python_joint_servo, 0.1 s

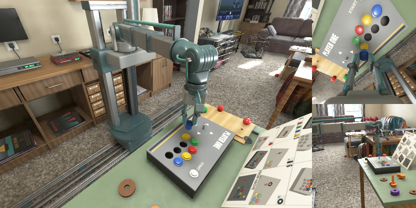R joints 21 93 172 173 0 -93 27, 802 -281 151, -1 0 -100, -74 -67 0, 24. Torso joints 648. Base. Camera 1004 -672 513, -57 60 -57, 72 69 1
arm.servo_j([0.358, 1.621, 0.172, 0.173, 0.002, -1.627, 0.478])
arm.gripper.move(0.024)
torso.move(0.648)
base.move(0.000, 0.000, 0.000)

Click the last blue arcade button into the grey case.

arm.servo_j([0.391, 1.594, 0.183, 0.183, -0.002, -1.598, 0.445])
arm.gripper.move(0.012)
